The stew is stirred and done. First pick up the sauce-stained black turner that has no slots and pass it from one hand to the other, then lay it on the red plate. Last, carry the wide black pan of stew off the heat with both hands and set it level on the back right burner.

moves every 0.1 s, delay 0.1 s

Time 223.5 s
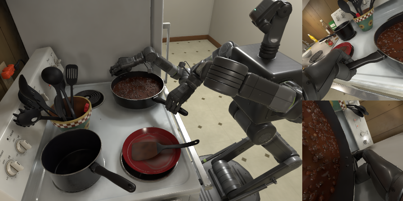C538 R452646508442578521425458449043t517529622i524588625m506586625r491541557l479541552e559662527 L523644426475597502575518564000t514462622i520444625m505453621r488452621l472441609e553569370

R502496500
hold
Rr500502499
hold
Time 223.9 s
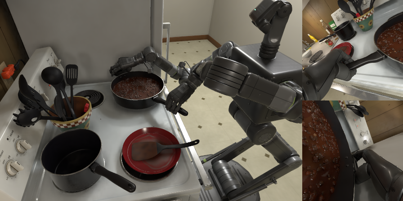C538 R452646508442578521425458449043t517529622i525588625m506586625r490542556l478542551e559662527 L523644426475597502575518564000t514462622i520444625m505453621r488452621l472441609e553569370

Lt506471486m500503498
hold
R502495499t498524493i497479499
R502495499501500499500 L502496499
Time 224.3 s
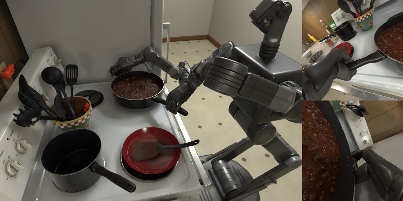C538 R452646509442578521425458449043t517529622i525588625m506586625r490543556l478542551e559662527 L523644426475597502575518564000t514462622i520444625m505453621r488452621l472441609e553569370

R502494499500500500500 L502495499499499501500
R502493499499500500500 L502493499498499502500
R502491499499500501500 L502492499498499503500
R502489499498500502500 L502492499498499503500
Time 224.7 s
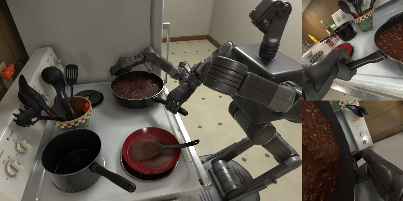C538 R452646509441578520425456450043t516528622i524587625m506586625r490543556l478542551e559663527 L523643427474596501575520564000t515462622i520444625m505453621r488452621l473441609e553569372

R503488499498500502500 L503491499497499503500
R504487498498500503500 L504490499497499503500
R504487498498500503500 L504490499497499504500
R503487498497501503500 L503487499497499504500t505473488m500501500
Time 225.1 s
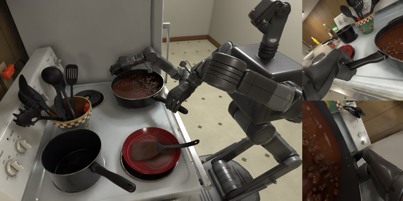C538 R452644509437576517428452451038t514530621i524584626m507583625r490543556l478542551e560664527 L523642427470595497574525563000t515461622i520445625m505454621r488452621l472440609e554567374

R504484498 L502486499497499503500
R504485498499501501500t503522494i497483498 L503488499
R504487498499501501500 L503490499499499501500
R503489498 L502491499498499501500
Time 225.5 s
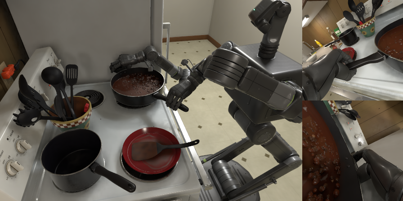C538 R452640508435575515429448453038t514530621i524584626m507583625r490543556l478542551e560663526 L523638426467594495573529562000t515461622i520445625m505453621r488452621l472440609e555565375

R503489499 L502491499i499520491m500502498l502502499
R503491499500501500500
L503494500500499501500
R504494498
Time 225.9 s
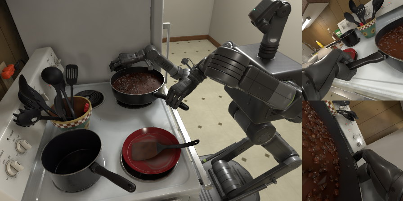C538 R452639508434574514430447453038t514530621i524584625m507583625r490543556l478542551e559663527 L523637426466594493572531562000t517461622i524445625m505454620r488452621l474441608e555565375

L502495500
Rt504521494
Lt502473488i496519491l500501500
R503494498 L501495500
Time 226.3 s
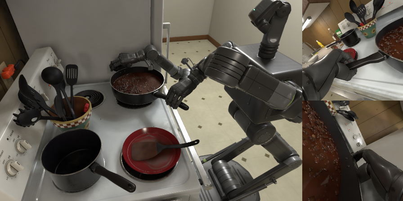C538 R452639509434574514430447453039t515530621i524584625m507583625r490543556l478542551e559663527 L523637426466594493572531562000t517461622i524446625m505454620r488452621l474440608e555565375

R501493498 L500495499
R499493498 L497495498
R496493498500502499500 L494495497t505473488i502520491m500501500e501498499
R493494498500503499500 L490495496500500500500e501499497
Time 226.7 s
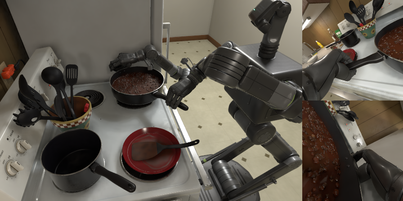C538 R450639508434574514430447453038t516530621i524584625m507583625r490543556l478542551e558662526 L521637426465594493572531562000t514461622i518446624m505454620r488451621l473440609e555565374

R490493497 L486495495e500501495
R487493497500503499500 L481495494500501500500e500502495
R484493497500504499500 L478494493500501501500e500502494
R482493496500504500500 L476494493500501501500e499503494
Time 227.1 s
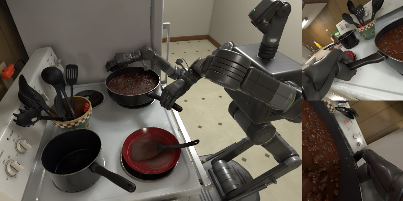C538 R444639508435574516428447454038t515530621i524584625m507583625r490543556l478542551e553660523 L513637424466594494574531560000t514461622i518446624m505454621r488451621l473440609e555565371

R481493496500504500500t503520495m500485495 L474495493500501501500e498505495
R480492496500504500500 L472495492499501501500e498505495
R480493496500504499500 L472495492499502500500e498505496
R480492496500504499500 L472494493500502501500t505474489l500502499e498505497
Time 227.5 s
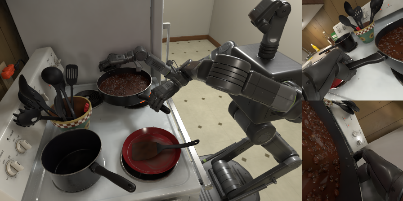C538 R434639507436574518427447457038t516530622i525584625m507582625r490543556l478542551e547655518 L500637421466594495575531558000t514461622i518446624m505454621r488451621l473440609e554568368

R480492496500504500500 L472494493500501501500e497507498
R480492495500504500500 L472495492500501501500e497506501
R479491495 L472494492500501501500e497506501
R479491495500503500500t503526491i498485499m499486497 L473494492500501501500e496508501
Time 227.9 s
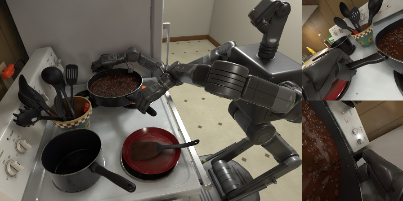C538 R423639506437575520425447460039t516529622i525584625m507583625r490543556l478542551e540649513 L486637418465594496577531556000t514461622i518446624m505454621r488451621l473440608e553571366

R480492495501504500500 L472495492500502501500e495510502
R480491496500504500500 L472494492e495510503
R479491495500504500500t502522493i497484499m499485496 L473494492500501501500e494510507
R480490496 L473493493500502501500l499502500e494510507
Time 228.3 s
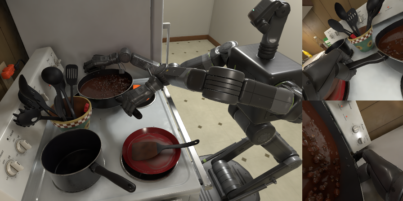C538 R412640505438575522424448462035t516533620i525584626m507583626r490543556l478542551e534641508 L472637415465594498579530553000t514461622i518446624m505454621r488451621l473440608e552575366

R482491496500503500500 L475495493e494511508
R485490496500504500500 L480494494499501501500e496508508
R489491496 L485494495e497507508
R494490497 L491493496500500501500e497505507
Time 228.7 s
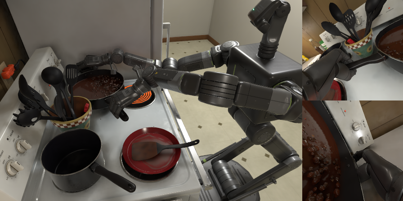C538 R403640504438575524422448464035t515533620i525584626m508583626r490543556l478542551e528630503 L461638412466594498581530550000t514461622i518446624m505453621r488451621l472440608e550578368

R498488498500502501500 L496493498
hold
Rt503522492 L503494499
hold
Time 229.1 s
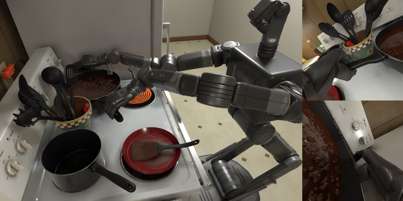C538 R401639504438574524423447465035t515533620i525584626m508583626r490543556l478542551e527627502 L458637412465594499581530550000t514461622i518446624m505453621r488451621l472440608e550579368

hold
hold
R504491499t503520494 L504493499
R505490499e496500497 Le499503502
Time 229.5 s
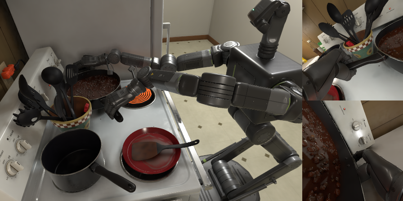C538 R401640504438574524423447465034t516535620i525584626m508583626r490543556l478542551e527627502 L458637412465594499581530550000t514461622i518446624m505453621r488451621l472440608e550579368

Re495508498 L504492499t504475490l500503500e499506501
Re494511498 Le498508500
R503489499500503500500e493510499 Le498508500
Re492512499 Lt504474489l500504499e498509500
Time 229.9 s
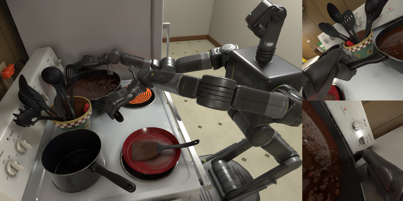C538 R401640504438575524423447465035t516534620i525584626m508583626r490543556l478542551e526634503 L458637412465594499581530550000t514462623i518446624m505454621r488451621l472440609e549582367

R505490499e492514499 Le497511500
R505490499e492512498 Le497511500
Re492511497 L503493500e497511500
Re492509497 L503494499e497510501
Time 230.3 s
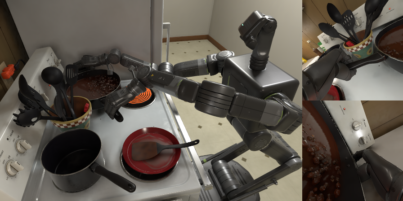C538 R401640504438575524423447465035t516534620i526584626m508583626r490543556l478542551e523643504 L458637412465594499581530550000t514461622i518446624m505453621r488451621l471441609e549586365

R504491498e493507497 Le497509501
Re495503497 L503494499
R504492499
R504495499500501499500 L503496499
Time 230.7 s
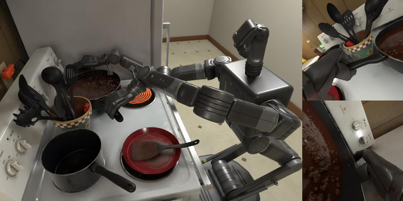C538 R401639504438574524423447465035t516534620i526584626m508583626r490543556l478542551e522646504 L458636412465594499581531550000t514461622i518446624m505453621r488451621l472441609e549587364

hold
L502498499500499500500
hold
hold
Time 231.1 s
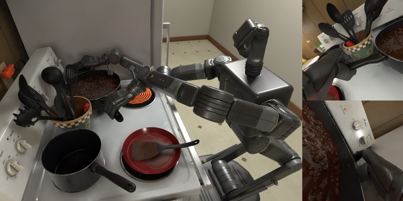C538 R401640504438575524423447464035t517534620i525584626m507583626r490543556l478542551e522646504 L458637412466594499581530550000t514461622i518446624m505453621r488451621l472441609e548588364

R504492498 L503494499
R501492498 L501495499
R498493498500503500500 L498496499
R496494497 L495496498
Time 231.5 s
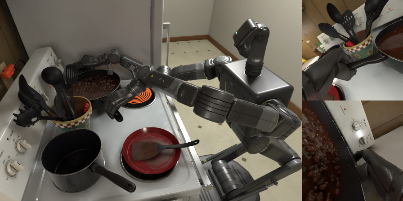C538 R400640504438575524423447464035t516534620i525584626m508583626r490543556l478542551e521645503 L457637412466594499581530550000t514461622i518446624m505453621r488451621l472441609e548589365

R494494497t501521492m498486496 L493496498500498502500t504475489l500505499
R492492497501503500500 L493496498
R494493497 L494497498
R496494498 L495499498
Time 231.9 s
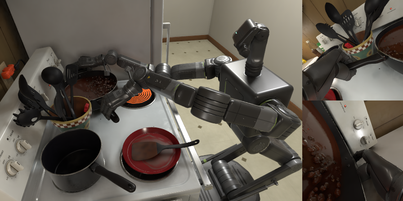C538 R395641503438575524423447464033t515535619i525584626m507583626r490543556l478542551e519637501 L453638411465594499581531550000t514461622i518446624m505453621r488451621l471441609e546591367

R499497498t502519494 L498500499
R501497498 L500500499
R503498498501503499500 L501500499
R504497499 L502500499500498500500r500502499l501505499
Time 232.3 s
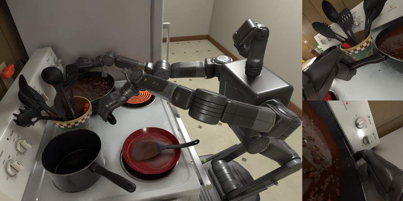C538 R393643503438575524423447464034t515534620i525584626m507583626r490543556l478542551e519633500 L450641411465594499581531550000t514461622i518446624m505453621r488451621l471441609e545593368

R506498499501504499500 L503500499
R506497499501504499500 L504499499500498500500
R506497499502503498500 L504498499501499499500
R506497499502503497500 L504498498
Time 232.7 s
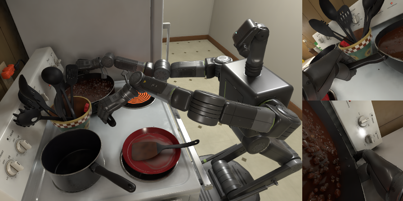C538 R392645503439575525422448464035t515534620i525584626m507583626r490543556l478542551e518633499 L450643411466594500581529550000t514462622i518446624m505454621r487452620l471441609e545595368

R506498499 L503498498501498499500
R506499499502504496500 L502498498501498499500
L502497499501498499500
L502497499501499499500
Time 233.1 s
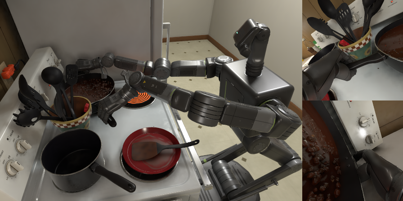C538 R393645503440575526422450463035t515534620i525585626m507584625r490543556l478542551e518629498 L450643411468595501582527551000t514462622i518446624m505454621r487452620l472442609e544596368

hold
hold
hold
R506503500501502497500t501510497i499492500m499492499 L502500499t501487496i501510497r500501500l501503499
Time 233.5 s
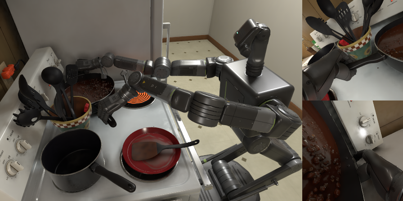C538 R392645503439575526422450463035t515534620i525585626m507584625r490543556l478542551e518629498 L450644411469595502582526551000t514462622i518446624m505454621r487452620l472442609e544596368

Rt500499500i500499500m500499500 Lt501500500i500501500m500501500r500501500l500500501
Ri500501500m500501500 Lt500501500i500499500m500499500r500499500l500499500
R505498498t499501500i500501500m500502500 Li499499499m500497500r500497500l500498500
Rt499501500i500501501m500502500 Lt500499499i499498499m500496500r500496500l500498500
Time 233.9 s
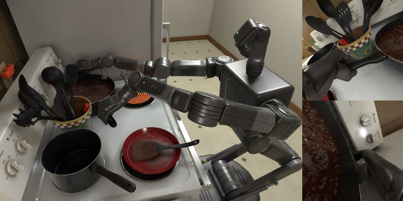C538 R392646504440575527421450463042t517529621i525587625m507585625r490543556l478542551e518628498 L450644411469595502582526551002t514466623i518445625m505454621r487452620l472441609e544596368

Ri500502500m500503500 Lt500500499i500497500m500496500r500496500l499497500
Rt498486502i499507500m500509500r500498504l500499502 Lt500509500i500490501m500485503r500489500l499489500
Rt498472503i498514499m500513500r500499503l501498505 Lt501518501i500485501m500481504r500478501l499487500
Rt499462500i499516498m499515500r500498507l500499504 Lt501522501i501483501m500478503r500475501l501485500
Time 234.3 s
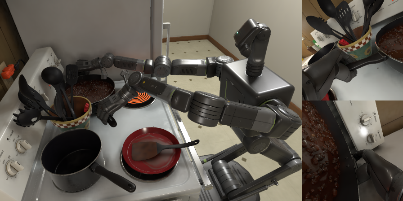C538 R393646503441576527421451464058t515520623i525594626m507592626r490542558l478541553e518627497 L450644411469595502582526552016t514471623i518437625m505442622r487442620l471433609e544596368

Rt500475499i499508499m499509500r500500504 Lt500518501i501483501m500480502r500483501l501486500
Rt501492499i500501500m500502499r500500503l500500502 Lt500508500i501488500m499486501r500488500l502491500
Rt500502501i500496501m500498500r500500502 Li502494500m499492501
Rt500504501i500496501m500496500r500500502l500500502 L502498499l500496500
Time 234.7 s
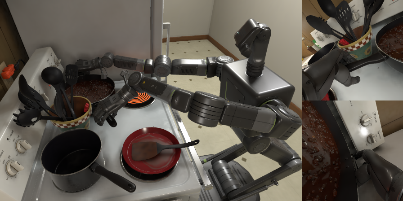C538 R393646503442576528420452464096t515492623i524605625m506602625r490541563l478540557e518626497 L450644411469595502582526552057t515490624i519418625m504419625r487419621l473417609e544596368

R504499499t500503501i500496500r500500502 Lm500498500
Ri500497500l501500501
Rr500499501l501500501
Rt501500500r500499501
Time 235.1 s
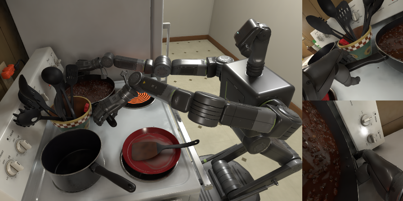C538 R393646503442577528420452464089t514495625i524599625m506599625r490541565l478540558e518627498 L450644411469595502582526552058t515490624i521417626m504417625r487417621l472414609e544596368

R503498499l500499501 L502498499
hold
L503498500
L504498500
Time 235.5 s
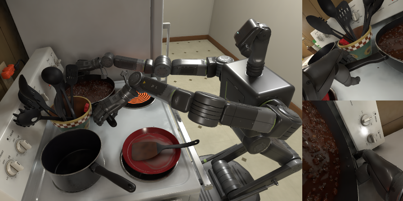C538 R393646503442577528420452464089t515495625i524599625m506599625r490540566l478539559e518627498 L451644411469595502582526552059t515490624i521417626m504416625r487417621l472414609e544596368

R504497499 L504498500
R505494498t501499500 L504496499
R508491497 L504492499
R511485495t500499500 L504485499e503492503
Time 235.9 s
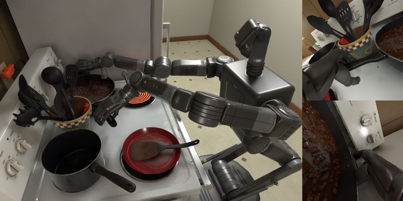C538 R394645503442577528420452464090t516494624i524599625m506599625r490540566l478539559e518632498 L452643411469595502582526552059t515490624i521417626m504416625r487417621l472414609e545595367

R514478494 L504478500e504489504
R514471493 L506472499e506488500
R513464493 L510470497e506488497
R514463492 L519471493e509485490
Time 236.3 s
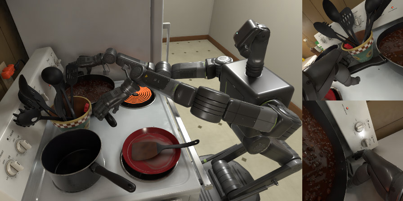C538 R399636501442576528420452464090t516494624i524599625m506599625r490540566l478539559e519636499 L453634411469595502582526552059t515490624i521417626m504416625r487417621l472414609e547589367

R514460491 L529471489e515480481
R516456490 L538471486e520477475
R520455489 L544472484e523479471
R522454489 L545472484e525481471
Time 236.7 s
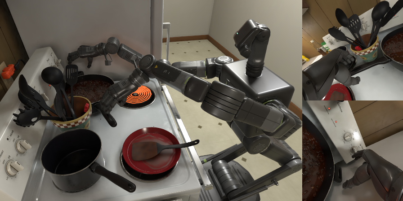C538 R405618497442576528420452464090t516494624i524599625m506599625r490540566l478539559e518632499 L467622407469595502582526552059t515490624i521417626m504416625r487417621l472414609e556580356

R522455489 L543473484e525483474
R519462490 L536478487e521487480
R514472492 L527484491e516491486
R508485496 L515491495
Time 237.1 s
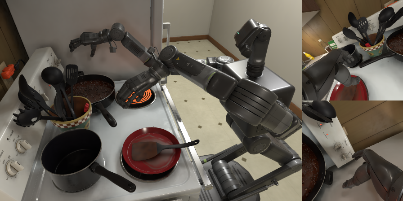C538 R413601493442576528420452464090t516494624i524599625m506599625r490540566l478539559e518625497 L483611401468595502582526552059t515490624i521417626m504416625r487417621l472414609e566573347

R504494499 L506496497
hold
L501499500
hold
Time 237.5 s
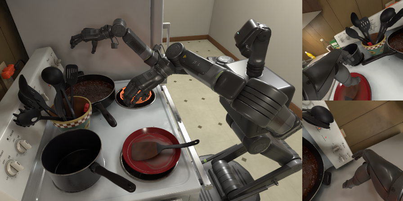C538 R414599492442576528420452464090t516494624i524599625m506599625r490540566l478539559e518625497 L486610400469595502582526552059t515490624i521417626m504416625r487417621l472414609e567573346

hold
hold
R501499499
R501500499
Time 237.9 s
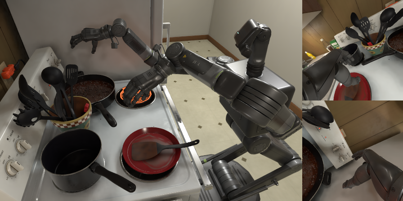C538 R414599492442576528420452464090t516494624i524599625m506599625r490540566l478539559e518625497 L486610400469595502582526552059t515490624i521417626m504416625r487417621l472414609e567573346

hold
hold
hold
hold
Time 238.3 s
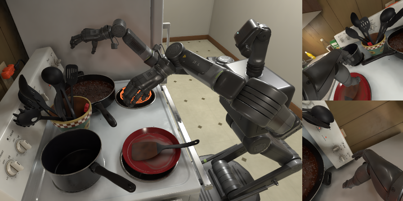C538 R414599492442576528420452464090t516494624i524599625m506599625r490540566l478539559e518625497 L486610400469595502582526552059t515490624i521417626m504416625r487417621l472414609e567573346

hold
hold
hold
hold
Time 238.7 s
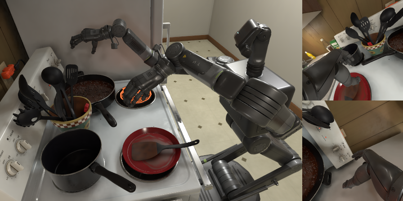C538 R414599492442576528420452464090t516494624i524599625m506599625r490540566l478539559e518625497 L486610400469595502582526552059t515490624i521417626m504416625r487417621l472414609e567573346

hold
hold
hold
hold
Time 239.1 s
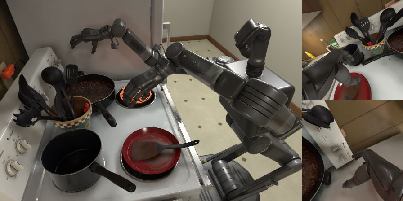C538 R414599492442576528420452464090t516494624i524599625m506599625r490540566l478539559e518625497 L486610400469595502582526552059t515490624i521417626m504416625r487417621l472414609e567573346

hold
hold
hold
hold
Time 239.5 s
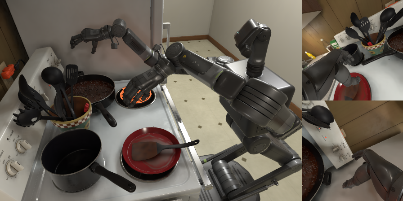C538 R414599492442576528420452464090t516494624i524599625m506599625r490540566l478539559e518625497 L486610400469595502582526552059t515490624i521417626m504416625r487417621l472414609e567573346

done
